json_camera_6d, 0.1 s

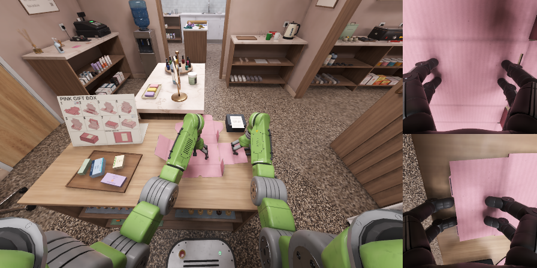R 236 112 804, -13 68 72, -99 -7 -11, 45, tips 18 -31 130, 18 30 131, -18 31 131, -18 -30 130. L -34 123 772, 0 68 73, -100 1 -1, 105, tips 18 60 147, 18 -61 147, -18 -61 147, -18 61 147. Base. Camera 662, 0 -69 -73
{"right": {"position": [0.236, 0.112, 0.804], "rotation": [0.022, 0.731, -0.682, -0.991, -0.075, -0.112], "gripper": 0.045, "thumb": [0.018, -0.031, 0.130], "index": [0.018, 0.030, 0.131], "middle": [-0.018, 0.031, 0.131], "ring": [-0.018, -0.030, 0.130]}, "left": {"position": [-0.034, 0.123, 0.772], "rotation": [0.019, 0.729, -0.684, -1.000, 0.014, -0.013], "gripper": 0.105, "thumb": [0.018, 0.060, 0.147], "index": [0.018, -0.061, 0.147], "middle": [-0.018, -0.061, 0.147], "ring": [-0.018, 0.061, 0.147]}, "base": [0.000, 0.000, 0.000]}

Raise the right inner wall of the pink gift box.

{"right": {"position": [0.228, 0.114, 0.806], "rotation": [0.023, 0.729, -0.684, -0.990, -0.078, -0.117], "gripper": 0.045, "thumb": [0.019, -0.031, 0.131], "index": [0.018, 0.030, 0.130], "middle": [-0.018, 0.031, 0.131], "ring": [-0.018, -0.030, 0.130]}, "left": {"position": [-0.035, 0.132, 0.780], "rotation": [0.024, 0.726, -0.688, -0.999, -0.001, -0.036], "gripper": 0.110, "thumb": [0.018, 0.061, 0.146], "index": [0.018, -0.066, 0.147], "middle": [-0.018, -0.061, 0.147], "ring": [-0.018, 0.060, 0.146]}, "base": [0.000, 0.000, 0.000]}
